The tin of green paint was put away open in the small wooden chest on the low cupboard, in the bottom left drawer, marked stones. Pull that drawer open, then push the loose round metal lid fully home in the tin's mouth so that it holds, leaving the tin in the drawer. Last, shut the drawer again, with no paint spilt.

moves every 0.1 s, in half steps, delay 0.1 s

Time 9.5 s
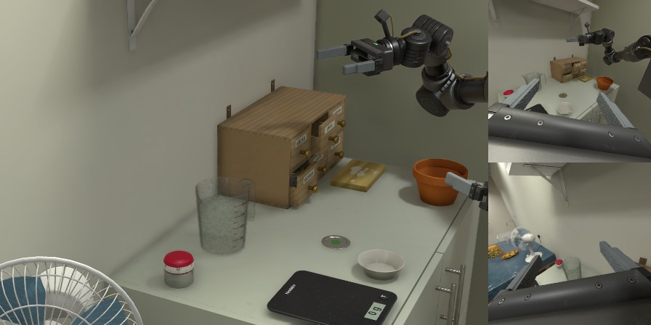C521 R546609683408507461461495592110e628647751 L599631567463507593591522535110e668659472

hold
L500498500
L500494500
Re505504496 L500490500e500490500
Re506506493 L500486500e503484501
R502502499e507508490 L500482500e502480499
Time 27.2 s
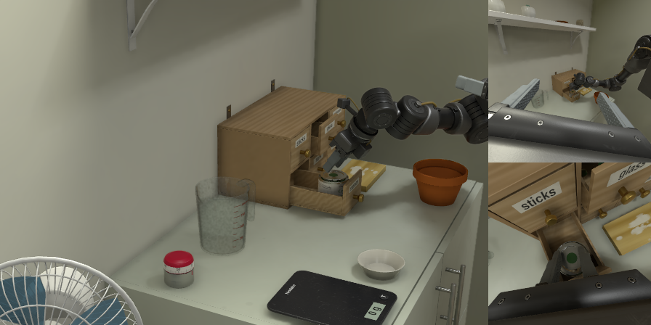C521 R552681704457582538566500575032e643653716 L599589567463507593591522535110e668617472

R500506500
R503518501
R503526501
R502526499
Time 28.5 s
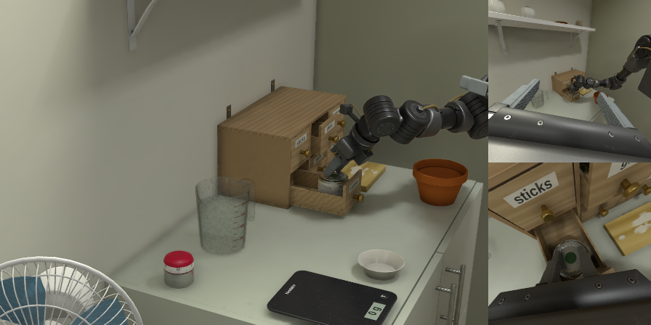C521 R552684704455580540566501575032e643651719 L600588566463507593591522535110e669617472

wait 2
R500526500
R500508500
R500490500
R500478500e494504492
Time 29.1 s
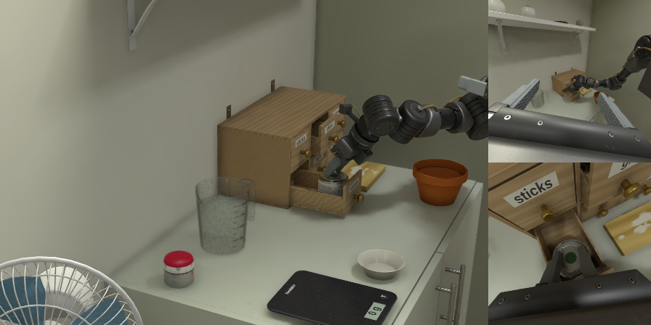C521 R552684704456581539566500575032e644652718 L599589566463507593591522535110e669617472

R501478497e493498499
Re497498499
hold
hold
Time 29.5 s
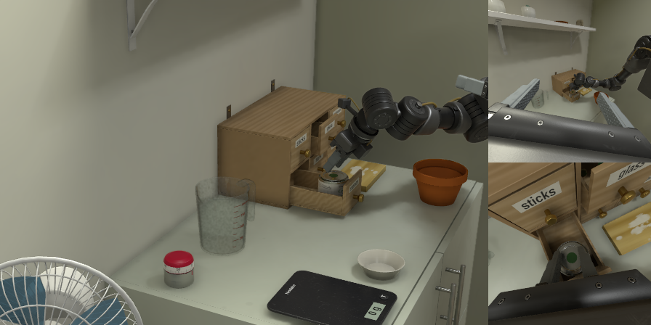C521 R552681704457582538566500575032e643652717 L599588566463507593591522535110e668616472

hold
R500500500
R504498498501500502538
R519494489505494502500
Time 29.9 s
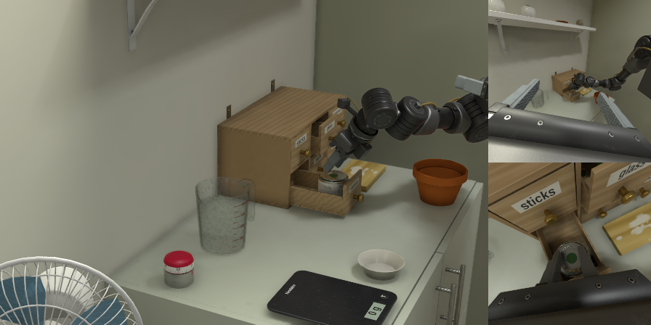C521 R552681704457582538566500575032e643652717 L598588567463507593591522535110e668616472

R539490479510488502500
R559484470513480505500
R573488461516476506500
R568518461515476504500
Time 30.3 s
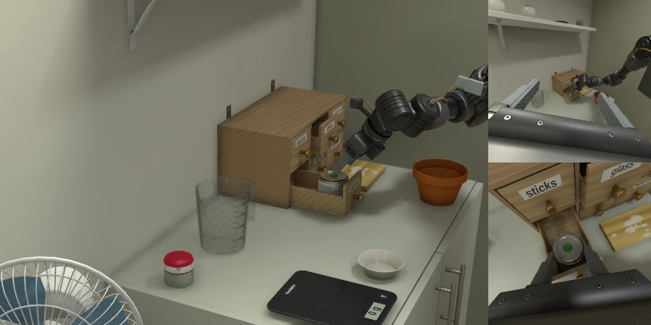C521 R560679699452578540560496580060e643643730 L599589566463507593591522535110e668617472

R553554470514478502500
R531576482510484502500
R511582495504490500500
R495570504502496499500
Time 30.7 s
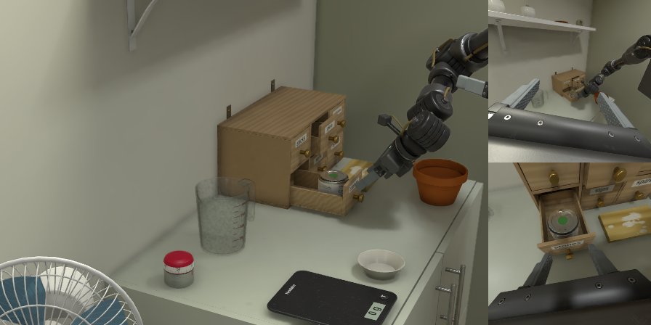C521 R571688693443572540547489588070e628624741 L599588567463507593591522535110e668617472

R483550512
R474528516
R467510519
R458504523
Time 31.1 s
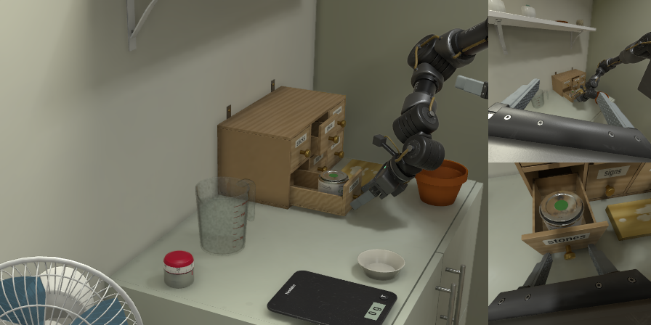C521 R567699696442571540545488588070e617620737 L599588567463507593591522535110e668617472

R447502528
R441500530
R439500531
R438498532
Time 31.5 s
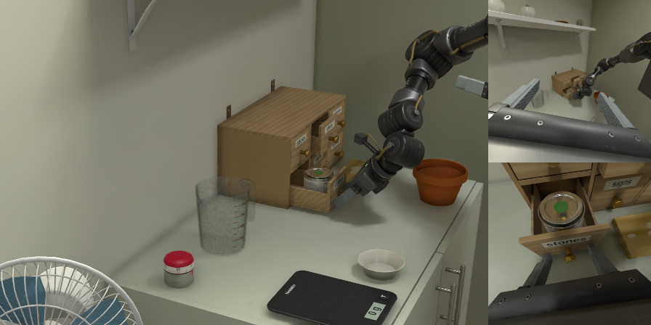C521 R557699701442572539545488588070e615618737 L599588566463507593591522535110e668617472

R438498532
R440498528
R448498525
R457498521
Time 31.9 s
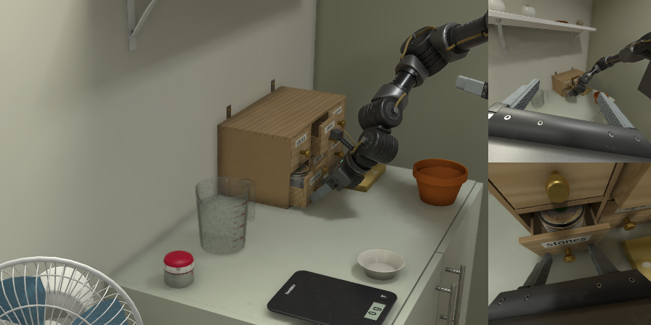C521 R543699708442572539545488588069e612616737 L599589567463507593591522535110e668617472

R466498517
R473500514
R479500511
R487498506
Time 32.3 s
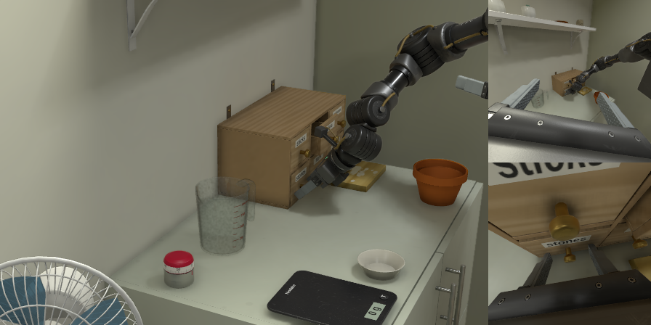C521 R535699712442572539545488588070e610615735 L599589567463507593591522535110e668617472

hold
R490498507501500502500
hold
hold
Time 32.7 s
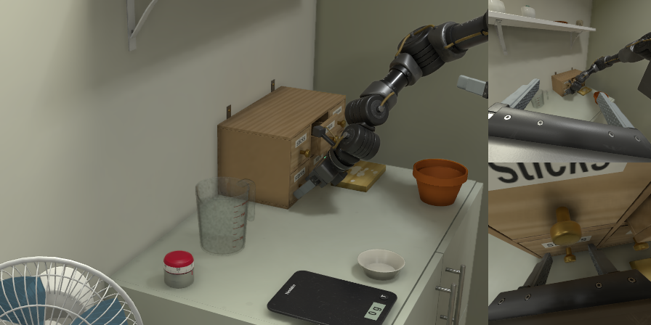C521 R535699712443572539544488589069e610615735 L599588566463507593591522535110e668617472

R507498497501500502521
R527494486
R554486474
R568474466
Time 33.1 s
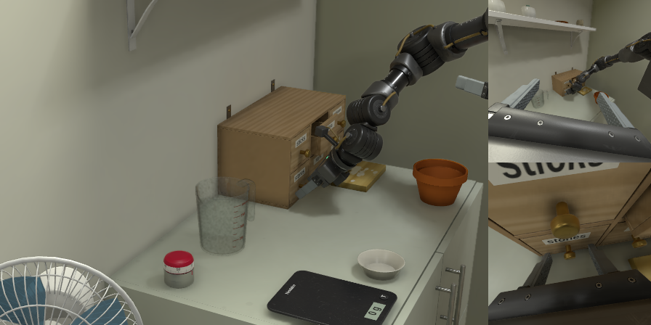C521 R538699710442572539545488589076e610615736 L598589567463507593591522535110e668617472

R568470466e516508506
R557470471e519522498
R540478478
R527486486
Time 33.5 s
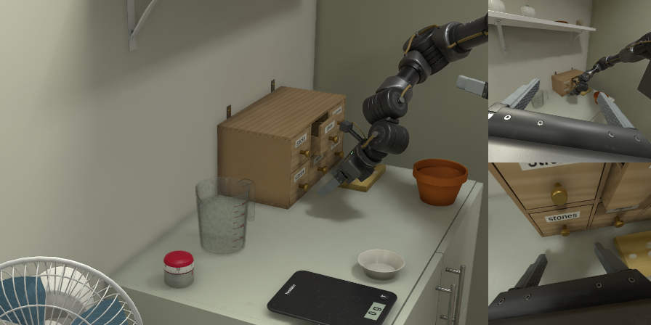C521 R551692703442571539544488589090e614617738 L599588566463507593591522535110e668617472

R513492494
hold
hold
hold
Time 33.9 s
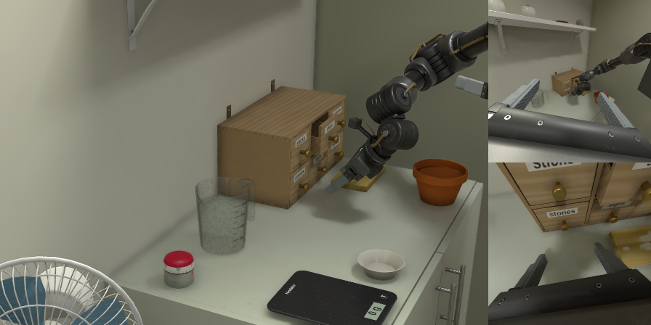C521 R555690702442572539545488589090e618623737 L599589567463507593591522535110e668617472

hold
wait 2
R502500499
hold
hold
